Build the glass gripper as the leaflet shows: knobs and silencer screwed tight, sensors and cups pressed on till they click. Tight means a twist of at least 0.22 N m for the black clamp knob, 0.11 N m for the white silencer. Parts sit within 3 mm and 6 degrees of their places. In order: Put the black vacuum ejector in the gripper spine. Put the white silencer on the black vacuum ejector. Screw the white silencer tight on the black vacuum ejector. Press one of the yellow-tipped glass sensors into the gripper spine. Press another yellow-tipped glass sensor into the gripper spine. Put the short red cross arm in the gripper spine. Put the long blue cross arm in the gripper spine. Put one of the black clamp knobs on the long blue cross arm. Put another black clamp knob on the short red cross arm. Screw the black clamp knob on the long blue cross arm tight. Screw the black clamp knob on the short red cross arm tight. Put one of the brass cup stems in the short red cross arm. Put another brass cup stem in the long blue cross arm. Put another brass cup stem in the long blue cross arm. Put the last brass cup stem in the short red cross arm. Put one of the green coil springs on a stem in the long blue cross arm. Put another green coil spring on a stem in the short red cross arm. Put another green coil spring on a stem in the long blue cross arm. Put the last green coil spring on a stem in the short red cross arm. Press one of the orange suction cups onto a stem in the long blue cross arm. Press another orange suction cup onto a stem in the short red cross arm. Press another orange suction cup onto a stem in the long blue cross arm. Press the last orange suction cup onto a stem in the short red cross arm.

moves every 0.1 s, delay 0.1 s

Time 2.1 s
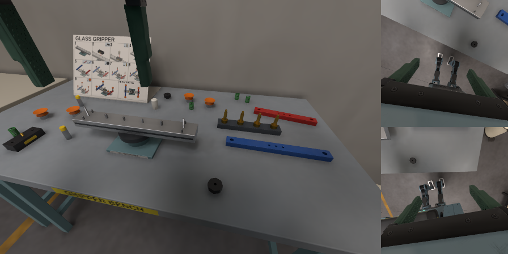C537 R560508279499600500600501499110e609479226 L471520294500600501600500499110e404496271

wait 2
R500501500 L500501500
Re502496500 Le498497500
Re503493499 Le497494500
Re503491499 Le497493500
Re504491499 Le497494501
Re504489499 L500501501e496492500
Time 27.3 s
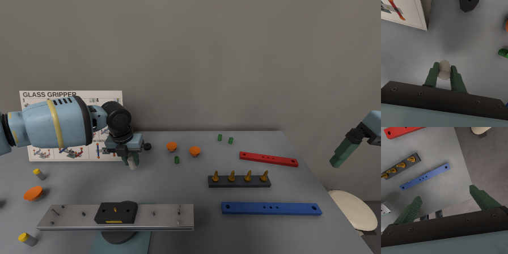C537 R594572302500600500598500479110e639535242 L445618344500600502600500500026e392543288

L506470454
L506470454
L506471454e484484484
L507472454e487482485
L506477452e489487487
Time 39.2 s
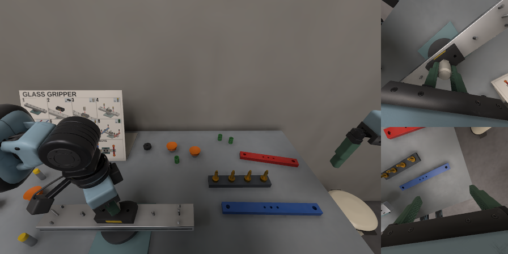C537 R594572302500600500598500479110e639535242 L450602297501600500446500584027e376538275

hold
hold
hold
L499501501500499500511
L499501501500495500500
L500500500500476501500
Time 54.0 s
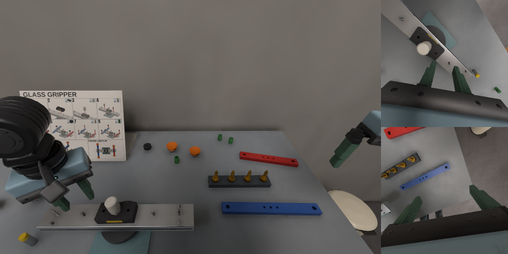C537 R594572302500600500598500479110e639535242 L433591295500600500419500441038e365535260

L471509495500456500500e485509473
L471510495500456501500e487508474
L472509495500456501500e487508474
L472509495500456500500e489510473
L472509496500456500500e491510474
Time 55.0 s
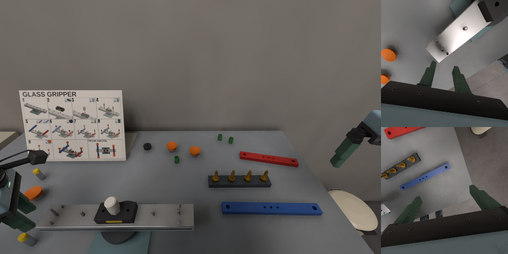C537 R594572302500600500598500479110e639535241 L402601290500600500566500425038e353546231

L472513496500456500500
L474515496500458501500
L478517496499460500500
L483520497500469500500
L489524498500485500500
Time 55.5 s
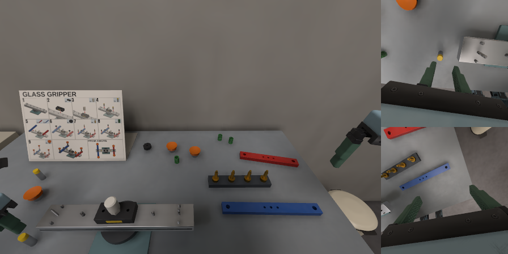C537 R594572302500600500598500479110e639535242 L389609288501600500600499493038e351550220

L495521499
L499511500
hold
hold
hold
L500508501500500501500
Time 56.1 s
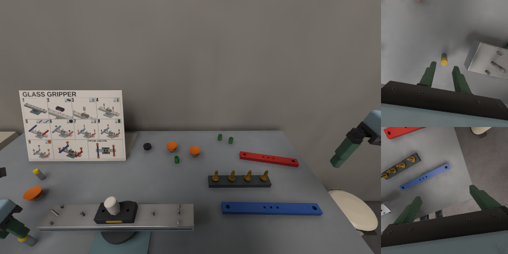C537 R594572302500600500598500479110e639535242 L387616287500600500600500500038e351550219

L499516502
L499521502
L499522501
L499520500
L500516500
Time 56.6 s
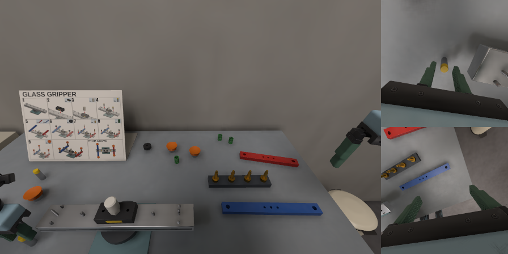C537 R594572302500600500598500479110e639535241 L387624288500600500600500500038e351550221

L500509500
hold
hold
L500500500500500500462
hold
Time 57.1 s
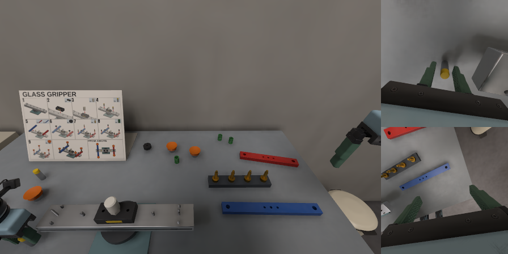C537 R594572302500600500598500479110e639535242 L386629288500600500600500500038e351551223

hold
hold
hold
hold
L500487500
L501474500
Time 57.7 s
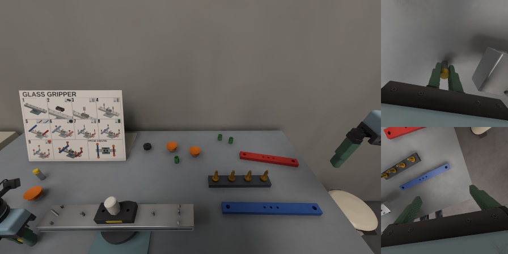C537 R594572302500600500598500479110e639535241 L386628288500600500600500500017e351551223

L502461500
L504453500500501500500
L513452503500506499500
L523457505500511500500
L533464508500515500500
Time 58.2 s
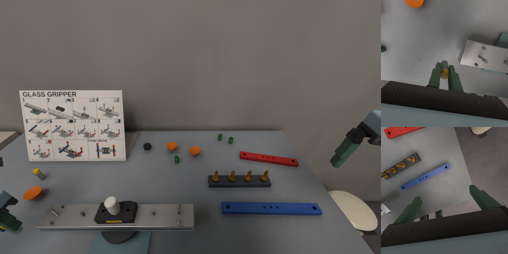C537 R594572302500600500598500479110e639535242 L390606289500600501600500494017e351549220

L539471510500516500500
L545481511499519500500
L548491512499522500500e510487547
L549502513500523500500e514487547
L546508512501520500500
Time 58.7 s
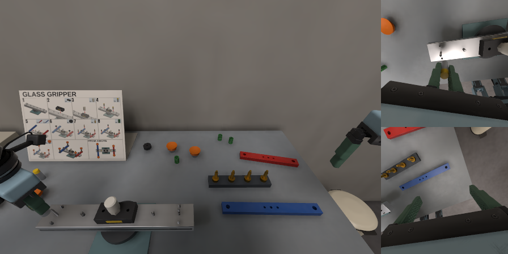C537 R594572302500600500598500479110e639535242 L413595294500600500592500460017e355544240

L534515508500514499500
L520517505500509499500
L508512502
hold
hold
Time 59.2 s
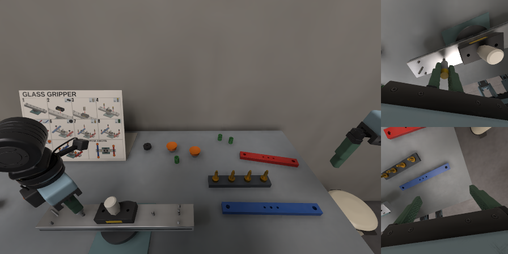C537 R594572302500600500598500479110e639535241 L427602297500600500582500443017e361543255

hold
L499500501
L499502502
L499504502
L500505501
L500505500
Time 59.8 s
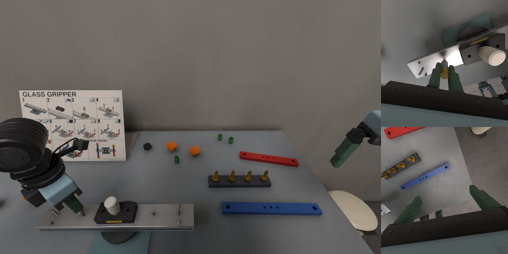C537 R594572302500600500598500479110e639535242 L426602298500600501582500443017e361543255

L500505500
L500505500
L500505500
L500506501
L500505501
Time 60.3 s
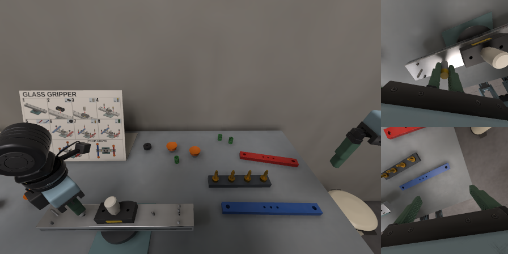C537 R594572302500600500598500479110e639535242 L426605298500600500582500443017e361544255

L500505501500500501500
L499505501
L499505501
L499505501
L499507501
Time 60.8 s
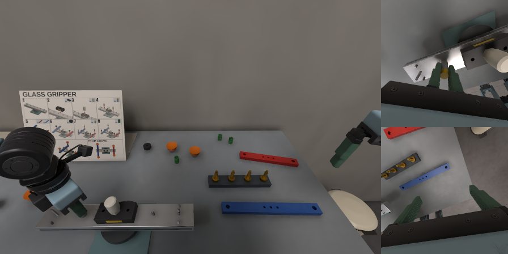C537 R594572302500600500598500479110e639535242 L426607298500600500582500443017e361545256

L499509501
L499511501
L499500501
hold
hold
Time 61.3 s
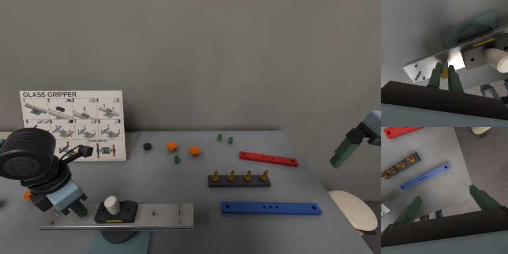C537 R594572302500600500598500479110e639535242 L426608298500600500582500443017e361545256

hold
hold
hold
L499499501
L499498501
hold
hold
hold
L500500500
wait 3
L500500500500500500514
